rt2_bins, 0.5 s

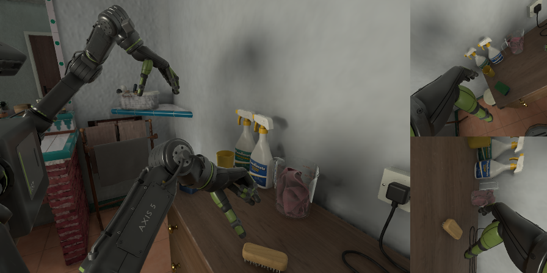R 544 -378 124, 43 -51 -75, 77 63 1, 96, tips 15 -12 123, 23 106 124, 6 106 125, -10 40 66, -21 39 60. L 464 -13 369, 0 0 -100, -100 0 0, 96, tips 15 12 123, 21 -106 124, 4 -106 125, -13 -107 122, -28 -104 102. Camera 282 -696 427, 43 86 -29, 89 -45 -2

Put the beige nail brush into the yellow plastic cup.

0 134 124 83 126 128 126 0 128 128 128 128 128 128 128 128 128 128 128 128 128 128 128 128 128 128 128 128 128 0 128 128 128 128 128 128 128 128 128 128 128 128 128 128 128
